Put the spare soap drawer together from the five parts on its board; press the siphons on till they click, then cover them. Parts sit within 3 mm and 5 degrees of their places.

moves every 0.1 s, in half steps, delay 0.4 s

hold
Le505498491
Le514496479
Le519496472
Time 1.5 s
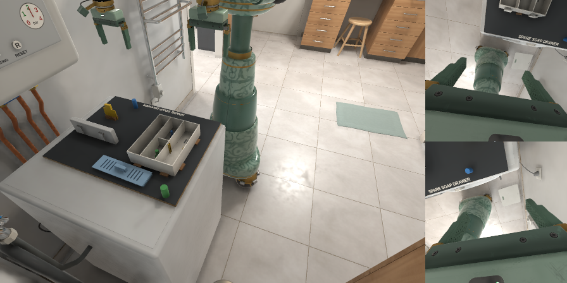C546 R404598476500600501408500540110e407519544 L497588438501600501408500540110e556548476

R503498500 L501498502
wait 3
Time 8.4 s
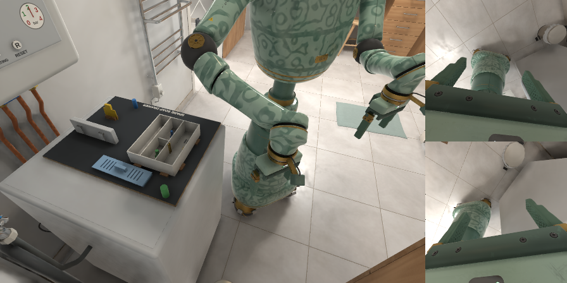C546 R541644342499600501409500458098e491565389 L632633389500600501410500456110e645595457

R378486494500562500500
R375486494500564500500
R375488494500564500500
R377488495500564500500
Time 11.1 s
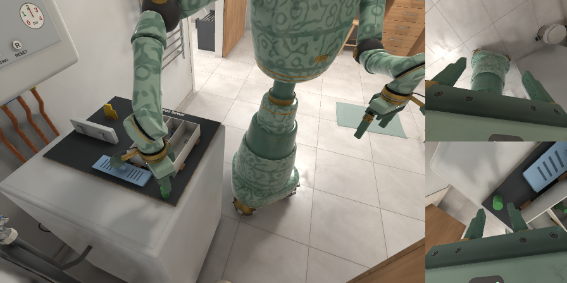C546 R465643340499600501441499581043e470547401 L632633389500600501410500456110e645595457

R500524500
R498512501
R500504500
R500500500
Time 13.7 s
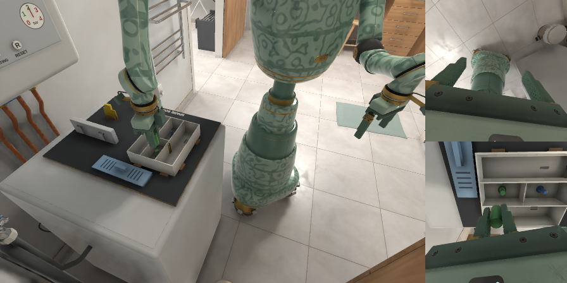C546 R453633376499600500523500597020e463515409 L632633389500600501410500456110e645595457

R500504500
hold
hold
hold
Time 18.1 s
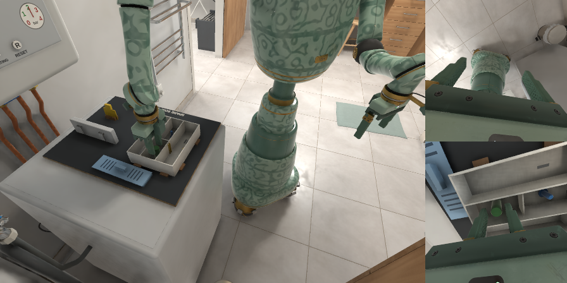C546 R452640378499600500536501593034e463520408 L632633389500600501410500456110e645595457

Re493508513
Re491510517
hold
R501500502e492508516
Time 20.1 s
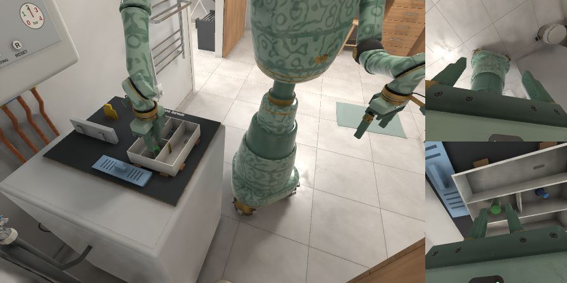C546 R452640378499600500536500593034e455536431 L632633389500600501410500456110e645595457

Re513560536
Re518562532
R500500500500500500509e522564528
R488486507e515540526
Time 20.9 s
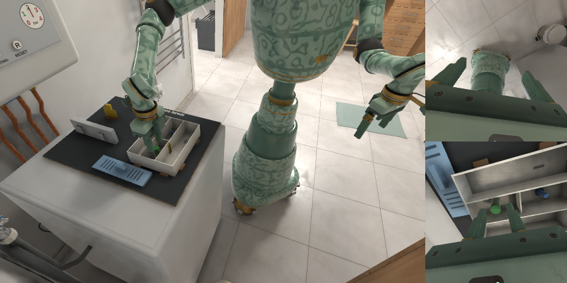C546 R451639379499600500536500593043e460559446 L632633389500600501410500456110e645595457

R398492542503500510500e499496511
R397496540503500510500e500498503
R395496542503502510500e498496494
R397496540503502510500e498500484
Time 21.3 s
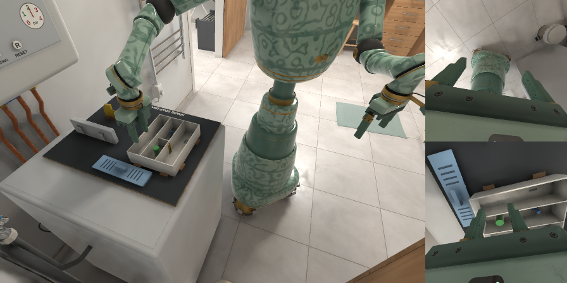C546 R435633385493600503536500593043e459556450 L632633389500600501410500456110e645595457

R397498540504500512500e498498478
R403500538504500512500e499502470
R414504532503500510500
R437508524503500508500
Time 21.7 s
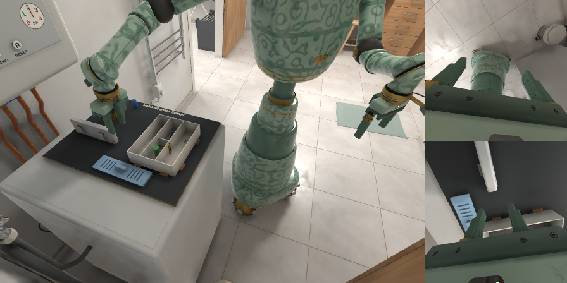C546 R413632394487599505537500593043e459556449 L632633389500600501410500456110e645595457

R461512513502500506500
R482510504
hold
hold
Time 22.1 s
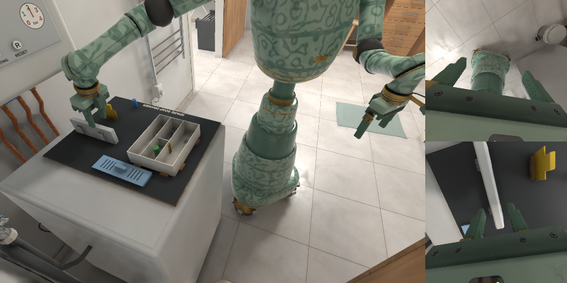C546 R396633402482598508537499593043e459556441 L632633389500600501410500456110e645595457

R499506498
R496516498500500503500
R496522495e511520481
R500522497e511522481
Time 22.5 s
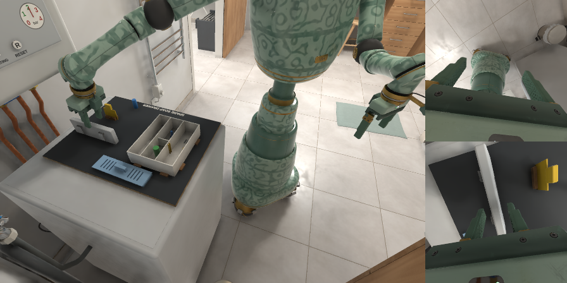C546 R393634402480598508537499593043e459557439 L632633389500600501410500456110e645595457

R502516499e510516484
R500508500e505510491
R500504503
hold
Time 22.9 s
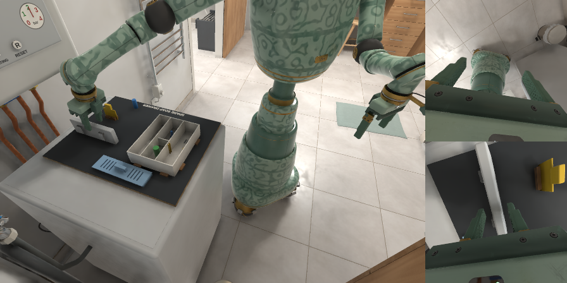C546 R393639402479598508537500593043e461560435 L632633389500600501410500456110e645595457

hold
R500500500500500500460
R500500500500500500460
R500498500500500500477
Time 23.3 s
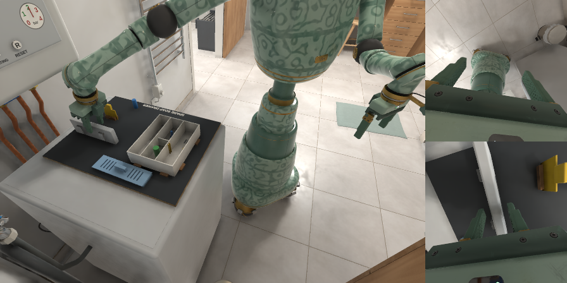C546 R393640402479597508537500593043e462562434 L632633389500600501410500456110e645595457

hold
hold
hold
R500484500
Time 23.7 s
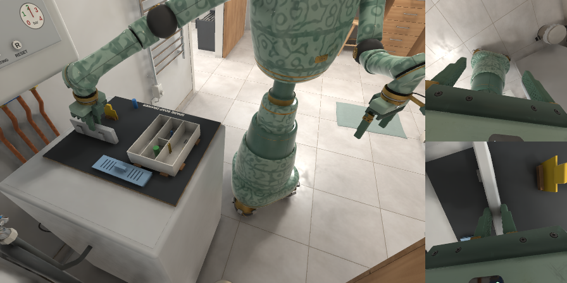C546 R393640402479597508537500593019e462562434 L632633389500600501410500456110e645595457

R506468501
R521448504e491490563
R540432512
R565436518
R589452522
R600466523
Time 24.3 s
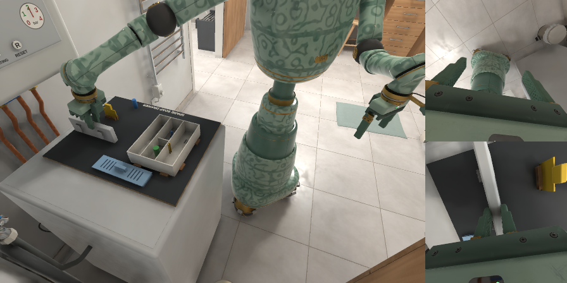C546 R395634402479597508537500593019e460560441 L632633389500600501410500456110e645595457

R605476524502498499500e498450575
R605480524e489418557
R608482524e488404543
R608482524e489402524
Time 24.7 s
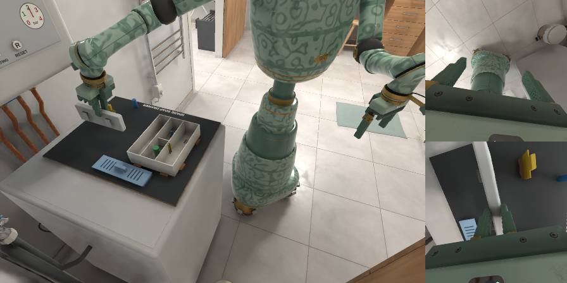C546 R409624405478597508537500593019e461557462 L632633389500600501410500456110e645595457

R607484523e491404507
R608482524e492404493
R607484523e493410475
R607486523e494418464
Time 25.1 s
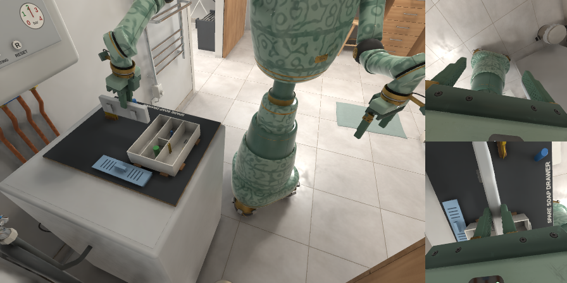C546 R433619410478597508536500593019e459538472 L632633389500600501410500456110e645595457

R607492523e495440458
R596516521e493492465
R583542521e494560492
R554558514e500602520
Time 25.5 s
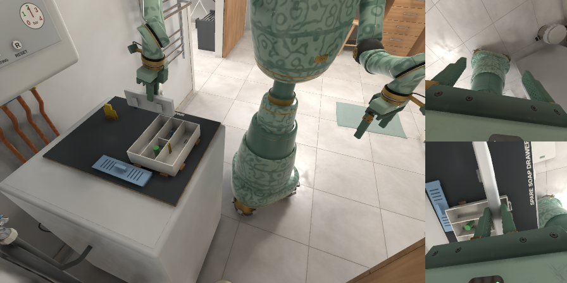C546 R453616414478597508536500593019e458519468 L632633389500600501410500456110e645595457

R528562506e506600523
R512552503e505568506
R506536501e504536499
L500500500
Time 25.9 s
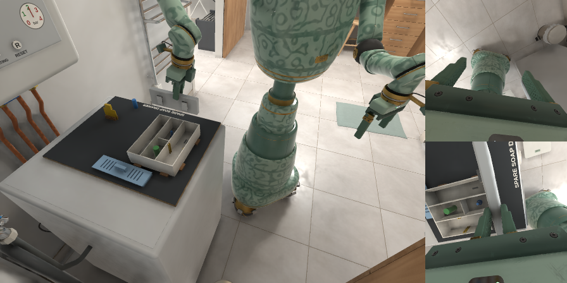C546 R472621418478597508536500593019e457527466 L632633389500600501410500456110e645595457

R500504500
hold
R500498500
hold
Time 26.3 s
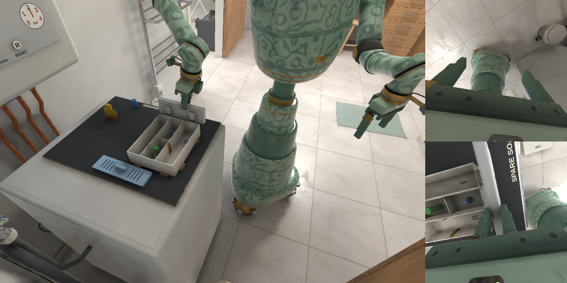C546 R474631419479597508536500593019e457537467 L632633389500600501410500456110e645595457

hold
R500500500
R498500494
R497500490
R497500490
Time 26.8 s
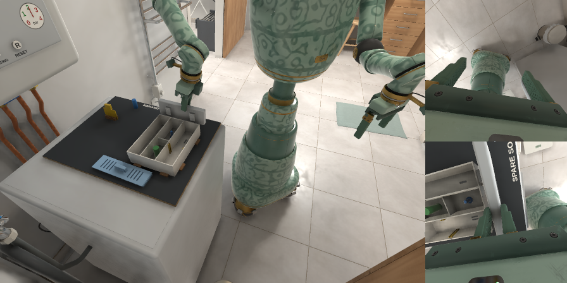C546 R474631419479597508536500593019e457537467 L632633389500600501410500456110e645595457

R498502491
R499506496
R500510500
R500510500
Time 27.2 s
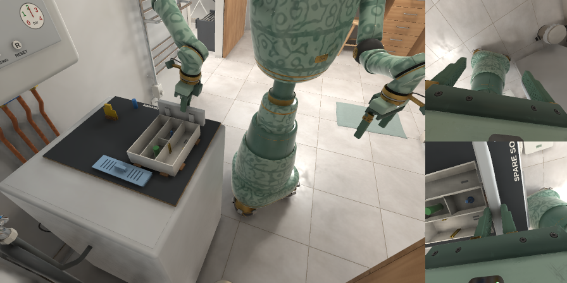C546 R473632417479597508536500593019e457537465 L632633389500600501410500456110e645595457

R500510500
R501510502
R501508502
hold
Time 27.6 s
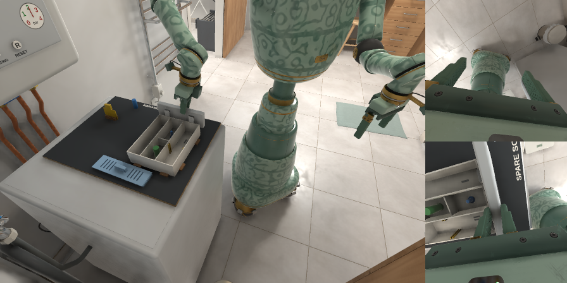C546 R473634416479597508536500593019e457538464 L632633389500600501410500456110e645595457

R500500500
hold
hold
R501506502e503510500
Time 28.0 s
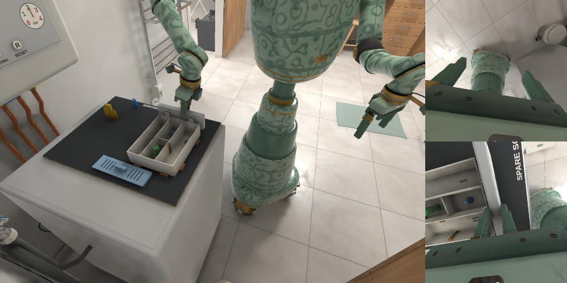C546 R473635417479597508536500593019e457539464 L632633389500600501410500456110e645595457

R501514504e506520508
R497516502500500503500e521552537
R500518503501500502500e539580559
R502516503e532562544
R502510503e514526514
Re502504503
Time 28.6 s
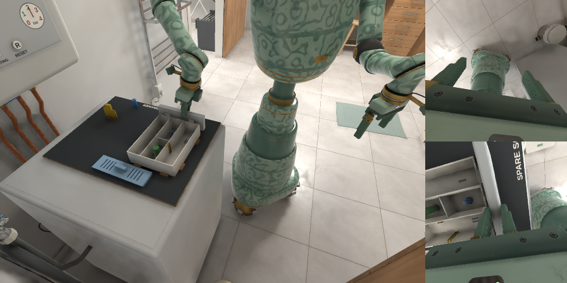C546 R473637417478597508536500593019e459545467 L632633389500600501410500456110e645595457

R501502502
hold
hold
R500498500500500500500
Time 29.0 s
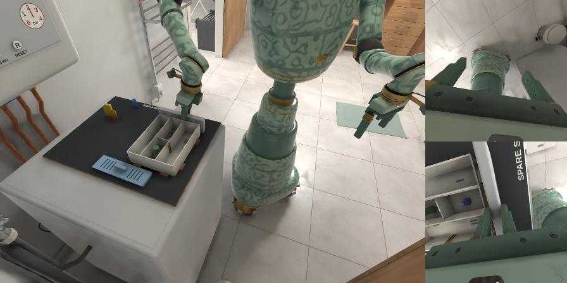C546 R473640417478597508536500593019e463553472 L632633389500600501410500456110e645595457

hold
hold
hold
R500500500500500500513
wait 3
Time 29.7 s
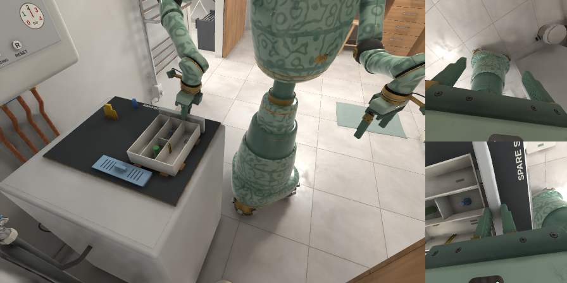C546 R473640417478597508536500593019e463553472 L632633389500600501410500456110e645595457

hold
R501490502e492484493
R501478502500500500508e482462484
R491466507500500497500e478438485
R476460514499500496500e480420498
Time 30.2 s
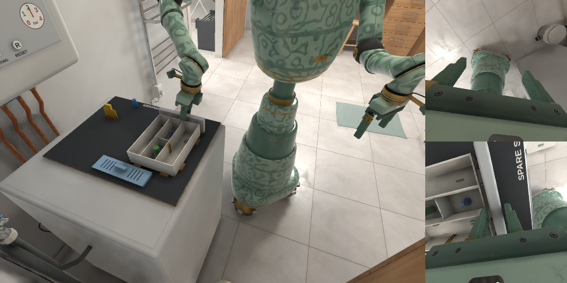C546 R473640417478597508536500593032e463553472 L632633389500600501410500456110e645595457

R450468527498500494500e489406506
R427482540497502492500e495402509
R412496546497502492500e498412501
R410502548497502492500e499422486
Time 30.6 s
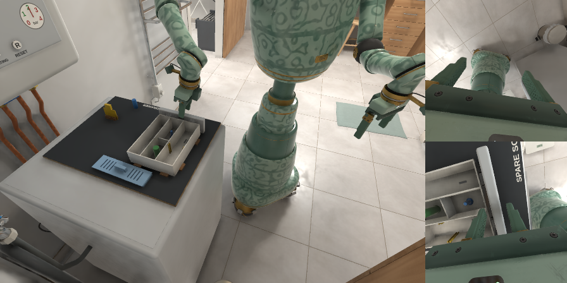C546 R471634418480598508536500593040e459541470 L632633389500600501410500456110e645595457

R412506546497502492500e495426468
R412508546495502491500e492438445
R410508548495502491500e493456442
R409506546497502492500e499492486
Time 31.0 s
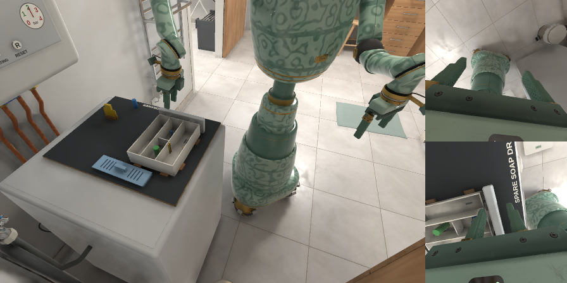C546 R452632429486599506537499593040e458521470 L632633389500600501410500456110e645595457

R406506546497502492500e506530543
R412506546497502492500e510556568
R422512546497500492500e511568560
R434516539497500492500e508568537
